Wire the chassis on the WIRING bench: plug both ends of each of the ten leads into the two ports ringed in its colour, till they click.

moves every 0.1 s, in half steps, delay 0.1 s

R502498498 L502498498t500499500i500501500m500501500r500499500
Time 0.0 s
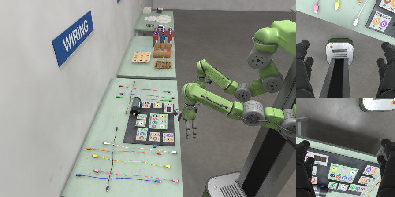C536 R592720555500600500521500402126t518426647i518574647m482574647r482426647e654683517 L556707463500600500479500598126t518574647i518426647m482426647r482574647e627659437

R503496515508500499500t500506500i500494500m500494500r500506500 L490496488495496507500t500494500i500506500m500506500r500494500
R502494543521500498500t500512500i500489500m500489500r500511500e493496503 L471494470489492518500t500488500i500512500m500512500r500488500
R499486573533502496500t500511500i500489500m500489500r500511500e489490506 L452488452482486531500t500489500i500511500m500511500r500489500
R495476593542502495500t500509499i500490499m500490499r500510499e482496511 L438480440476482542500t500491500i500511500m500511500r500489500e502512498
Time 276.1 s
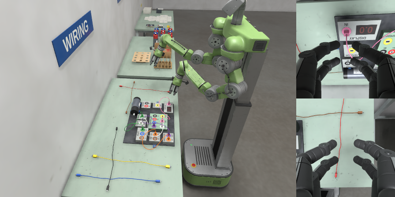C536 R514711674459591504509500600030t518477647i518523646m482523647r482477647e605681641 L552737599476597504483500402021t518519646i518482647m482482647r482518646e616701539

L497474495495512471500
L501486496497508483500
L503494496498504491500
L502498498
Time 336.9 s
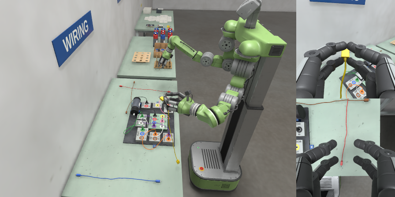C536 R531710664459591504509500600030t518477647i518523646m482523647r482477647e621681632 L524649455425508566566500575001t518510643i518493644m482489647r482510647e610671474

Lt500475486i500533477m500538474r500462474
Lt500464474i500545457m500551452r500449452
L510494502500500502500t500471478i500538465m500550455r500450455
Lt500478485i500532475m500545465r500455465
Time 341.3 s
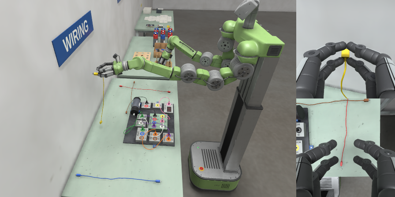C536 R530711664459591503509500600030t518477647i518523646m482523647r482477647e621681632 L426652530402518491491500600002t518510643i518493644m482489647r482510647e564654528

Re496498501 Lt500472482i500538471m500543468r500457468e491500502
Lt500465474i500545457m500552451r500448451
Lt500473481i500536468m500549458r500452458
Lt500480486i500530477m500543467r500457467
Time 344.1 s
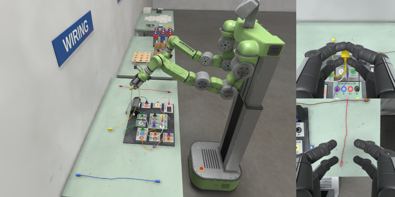C536 R530711664459591503509500600030t518477647i518523646m482523647r482477647e621680632 L479690548437577508513500599000t518505641i518496642m482490647r482510647e589670530

L591578527494504454500t500495496i500511493m500525486r500475486
L585582524494502454500t500501500i500502500m500516493r500484493e506500513
L581588523494500454500t500507503i500492504m500506498r500494498e495510515
L577592522493498452500e485510517
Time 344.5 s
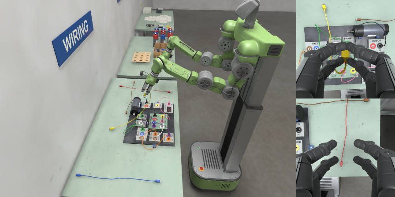C536 R530711664459591503509500600030t518477647i518523646m482523647r482477647e621680632 L499707554464593506516500599000t518507641i518496642m482489647r482510647e593670532

Re498498502 L574596520493496448500t500501500i500499500m500511495r500489495e470516519
L570594519494494446500t500481490i500526484m500533480r500467480e460514521
Re498500502 L566592518494494446500t500467477i500543463m500548459r500452459e451514522
Re498498502 L560586515494494446500t500470478i500539463m500551453r500449453e447514523
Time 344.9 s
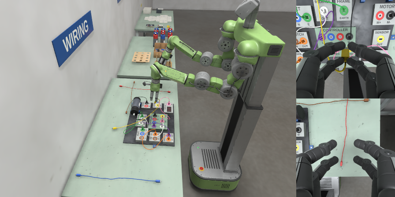C536 R530711664459591503509500600030t518477647i518523646m482523647r482477647e621680632 L515728558500600501513499599000t518507641i518496642m482489647r482510647e589673536

L547562511495494458500t500477484i500533473m500547462r500454462e454508516
L530536505498496475500t500483489i500526481m500541471r500460471e472502509
L516516501500498490500t500489493i500518488m500534479r500467479e485502503
Lt500495497i500510495m500525486r500475486e494500501
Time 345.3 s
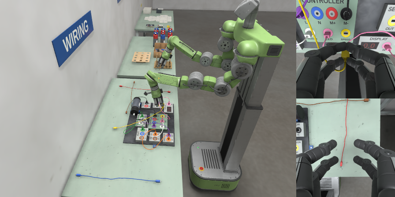C536 R529711664459591503509500600030t518477647i518523646m482523647r482477647e621681632 L525741561529596497510500600000t518505640i518496641m482489647r482510647e581675539

Lt500501501i500502500m500516493r500484493
Lt500507503i500493504m500506497r500494497
Li500493504
Lt500501500i500499500m500511495r500489495
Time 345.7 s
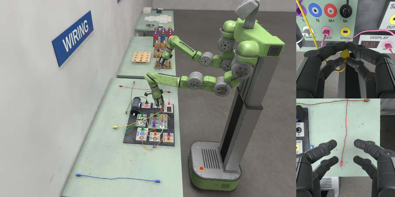C536 R530711664459591503509500600030t518477647i518523646m482523647r482477647e621681632 L526742561531595498509500600000t518509642i518494643m482489647r482510647e580675539

L500498498t500481490i500525484m500533480r500467480
L500498498t500467478i500542463m500548460r500452460
Lt500470477i500539463m500551453r500449453
Lt500477483i500533473m500547462r500454462
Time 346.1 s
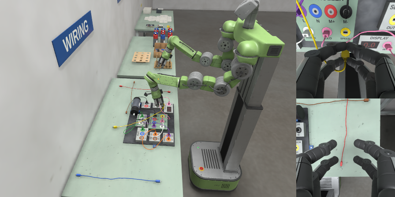C536 R530711664459591503509500600030t518477647i518523646m482523647r482477647e621681632 L526742561531595498509500600000t518506641i518496641m482489647r482510647e580675539

Lt500483489i500526481m500541471r500460471
Lt500490493i500519488m500534479r500467479
Lt500496498i500510495m500525487r500475487
Lt500501501i500502500m500516493r500484493
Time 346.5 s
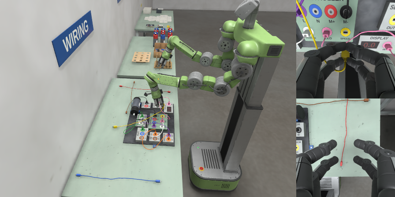C536 R530711664459591503509500600030t518477647i518523646m482523647r482477647e621681632 L526742561531595498509500600000t518506640i518496641m482489647r482510647e580675539

Lt500507504i500492505m500506498r500494498
L500500498t500506503i500493504
L484512499t500499499i500502499m500514494r500487494
L469528502t500480488i500527481m500535478r500466478
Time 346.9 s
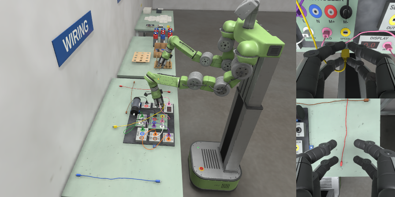C536 R530711664459591503509500600030t518477647i518523646m482523647r482477647e621681632 L526742561531595498509500600005t518512644i518491645m482489647r482510647e580675539

L482544501t500466476i500543461m500549457r500451457
L504552499i500538464m500551454r500449454
L519550497t500477484i500532474m500546463r500454463
L521542496t500484489i500525482m500540472r500460472
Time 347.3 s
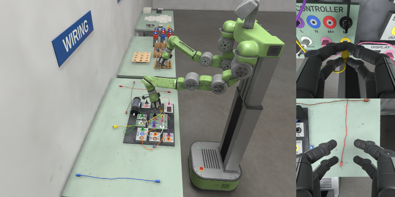C536 R529711664459591503509500600030t518477647i518523646m482523647r482477647e621681632 L522751561532595498509500600000t518505640i518496641m482489647r482510647e575678540

L519534495t500490494i500517489m500533480r500467480
Re496498501 L513526496t500496498i500509496m500524487r500476487e507524497
L506520499t500502501i500501501m500515493r500485493
L504516499t500507503i500493504m500506497r500494497
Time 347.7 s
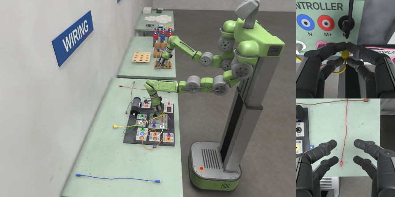C536 R530711664459591503509500600030t518477647i518523646m482523647r482477647e621681632 L525759561531595498509500600000t518506641i518496641m482489647r482510647e578684540

L504514499i500493504
L509516498t500497500i500503499m500514494r500487494
Lt500479489i500528482m500535479r500466479
Lt500466477i500544461m500549459r500451459
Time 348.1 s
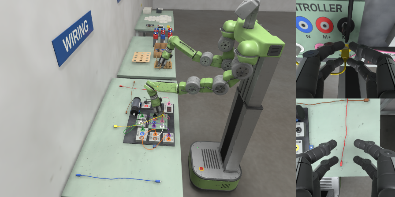C536 R530711664459591503509500600030t518477647i518523646m482523647r482477647e621681632 L525761561531595498509500600006t518512643i518490645m482489646r482510646e578685540

Lt500470477i500540462m500551455r500449455
Lt500477483i500533472m500546464r500454464
Lt500483489i500527481m500540473r500460473
Lt500490494i500519488m500533481r500467481
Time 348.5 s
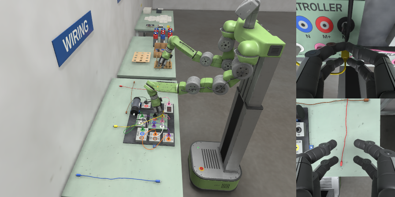C536 R530711664459591503509500600030t518477647i518523646m482523647r482477647e621681632 L525761561531595498509500600000t518505640i518496642m482489646r482510646e578685540

Lt500496497i500511494m500525488r500476488
L505508497t500502501i500501500m500515494r500485494
L502500498t500507503i500493504m500507498r500494498
L502496498
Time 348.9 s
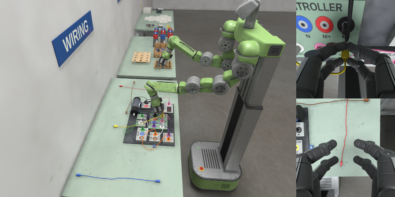C536 R530711664459591503509500600030t518477647i518523646m482523647r482477647e621681632 L525761561531595498509500600000t518507641i518496642m482489646r482510646e578684540

L502492498t500498500i500503499m500514495r500487495
L502490498t500479489i500528481m500535479r500465479
L500492498t500466477i500544461m500549458r500451458
L500496498t500470477i500539463m500551454r500449454
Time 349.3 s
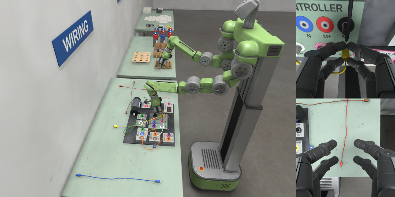C536 R529711664459591503509500600030t518477647i518523646m482523647r482477647e621681632 L525760561531595498509500600000t518507642i518496643m482490647r482510647e578684540

L498500498t500476483i500533473m500546463r500454463
L500506498t500483489i500526481m500540472r500460472
L500512498t500489493i500519488m500533480r500467480
L504514499t500495497i500510494m500524487r500475487
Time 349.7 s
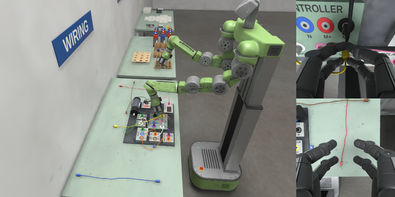C536 R530711664459591503509500600030t518477647i518523646m482523647r482477647e621681632 L525760561531595498509500600000t518505641i518496642m482490647r482510647e577684540

L509516498t500502500i500501500m500515493r500485493
Lt500507503i500493504m500506498r500494498
L507516497
Lt500498500i500503499m500514494r500486494
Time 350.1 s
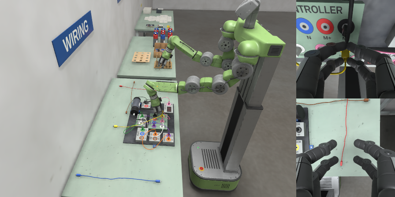C536 R530711664459591503509500600030t518477647i518523646m482523647r482477647e621681632 L525761561531595498509500600000t518509642i518494643m482489647r482510647e577684540

Lt500479488i500528481m500535478r500465478
Lt500466477i500544461m500549458r500451458
Lt500469476i500540461m500552452r500448452
L509514498t500475483i500534472m500547462r500453462
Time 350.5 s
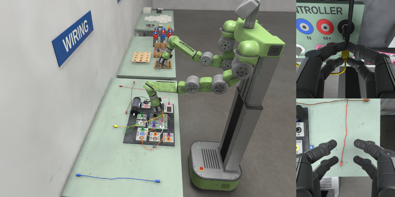C536 R530711664459591503509500600030t518477647i518523646m482523647r482477647e621681632 L524761561531595498509500600000t518506641i518497642m482489647r482510647e576683540

L507508497t500482488i500527480m500541471r500459471
L504500499t500488492i500520487m500534479r500466479
L504496499t500494496i500512493m500526486r500474486
L504492499t500501499i500503499m500517492r500483492
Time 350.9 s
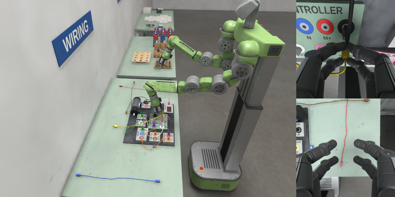C536 R530711664459591503509500600030t518477647i518523646m482523647r482477647e621681632 L524761561531595498509500600000t518506641i518496642m482489647r482510647e577683540

L509490498t500506503i500493504m500507498r500493498
L511492498t500506503i500492504m500506498r500494498
L511498498t500504502i500494503
L511502498t500484492i500521487m500529483r500471483
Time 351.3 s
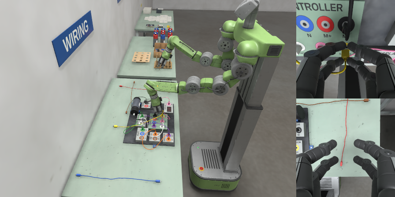C536 R530711664459591503509500600030t518477647i518523646m482523647r482477647e621681632 L525759561531595498509500600004t518511643i518491645m482489647r482510647e578684540

L507508497t500469480i500541467m500546464r500454464
L504512499t500466475i500543458m500552451r500448451
L505514497t500469477i500541461
L509516498t500469478i500542462
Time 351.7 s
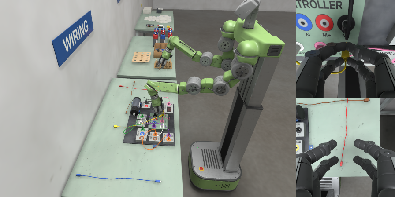C536 R530711664459591503509500600030t518477647i518523646m482523647r482477647e621681632 L526760561531595498509500600000t518505641i518496642m482490647r482510647e579685540

Lt500469478i500543462
L507516497t500469478i500544461
Lt500469478i500545460
Li500545459
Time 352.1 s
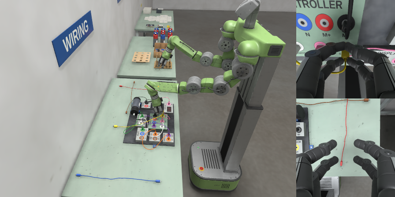C536 R530711664459591503509500600030t518477647i518523646m482523647r482477647e621681632 L526761561531595498509499600000t518503641i518495643m482489647r482510647e579684540

Lt500469477i500546458
hold
Lt500472479i500543463m500550456r500450456
L505508497t500477484i500538471m500545465r500455465
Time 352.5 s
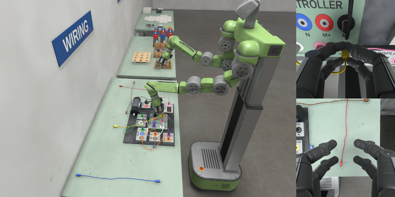C536 R530711664459591503509500600030t518477647i518523646m482523647r482477647e621681632 L526761561531595498509499600000t518503642i518494643m482489647r482510647e578684540

L502502498t500483489i500531479m500539474r500461473
L502496498t500489493i500523486m500531481r500469481
L502492498t500495497i500514493m500523488r500477488
L498492500t500501500i500504499m500513494r500487494
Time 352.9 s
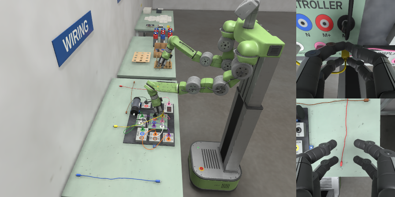C536 R529711664459591503509500600030t518477647i518523646m482523647r482477647e621681632 L526760561532595498509500600000t518504642i518495644m482490647r482510647e579684540

L494492499t500505502i500496502m500506498r500494498
L492496499
L492502499t500503501i500497501
L494508499t500485491i500522486m500529483r500471483
